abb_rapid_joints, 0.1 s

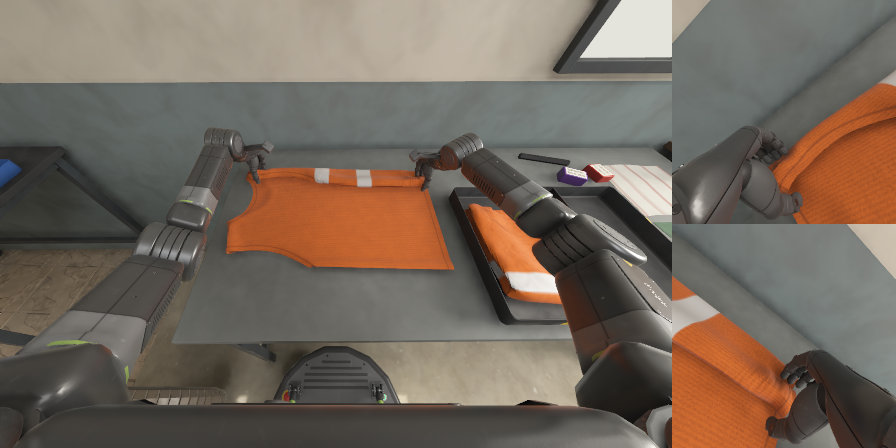R joints 66 36 -63 63 49 -54 28, 676 -290 36, 3 0 -100, 100 0 3, 56, tips 15 11 124, 21 82 125, 4 82 125, -12 83 122, -27 85 110. L joints 59 16 -23 48 24 -61 6, 712 270 36, 3 0 -100, -100 0 -3, 56, tips 15 -11 124, 21 -82 126, 4 -83 126, -12 -83 122, -27 -85 109. Torso joints 278. Base. Head 0 50. Camera 96 0 560, 60 0 -80, 0 -100 0
T_ROB_R: MoveAbsJ [66.4,35.8,-63.1,62.7,49.2,-53.7,27.9], vmax, fine, tool0;
T_ROB_R: g_MoveTo 56.4;
T_ROB_R: Set_thumb [14.8,11.1,124.1];
T_ROB_R: Set_index [20.8,82.4,125.1];
T_ROB_R: Set_middle [4.3,82.5,125.3];
T_ROB_R: Set_ring [-12.1,82.9,122.0];
T_ROB_R: Set_little [-27.3,84.9,109.6];
T_ROB_L: MoveAbsJ [59.4,15.7,-22.8,47.6,24.0,-61.1,6.1], vmax, fine, tool0;
T_ROB_L: g_MoveTo 56.2;
T_ROB_L: Set_thumb [15.2,-11.2,124.3];
T_ROB_L: Set_index [20.9,-82.2,125.6];
T_ROB_L: Set_middle [4.1,-82.7,125.5];
T_ROB_L: Set_ring [-12.4,-83.0,121.8];
T_ROB_L: Set_little [-27.5,-84.8,109.2];
Set_torso [278.5];
Set_base [0.0,0.0,0.0];
Set_head [0.1,50.1];

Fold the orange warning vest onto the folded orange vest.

T_ROB_R: MoveAbsJ [66.3,36.1,-63.0,63.2,49.7,-54.5,27.8], vmax, fine, tool0;
T_ROB_R: g_MoveTo 56.5;
T_ROB_R: Set_thumb [15.0,10.6,123.8];
T_ROB_R: Set_index [20.7,82.7,125.0];
T_ROB_R: Set_middle [4.4,82.9,124.9];
T_ROB_R: Set_ring [-12.1,83.1,122.0];
T_ROB_R: Set_little [-27.3,85.1,109.5];
T_ROB_L: MoveAbsJ [58.9,16.0,-22.8,48.8,24.0,-62.1,6.5], vmax, fine, tool0;
T_ROB_L: Set_thumb [15.3,-10.9,124.2];
T_ROB_L: Set_index [20.9,-82.7,125.1];
T_ROB_L: Set_middle [3.8,-83.0,125.6];
T_ROB_L: Set_ring [-12.3,-83.2,121.8];
T_ROB_L: Set_little [-27.2,-84.9,109.0];
Set_base [0.2,0.0,0.0];
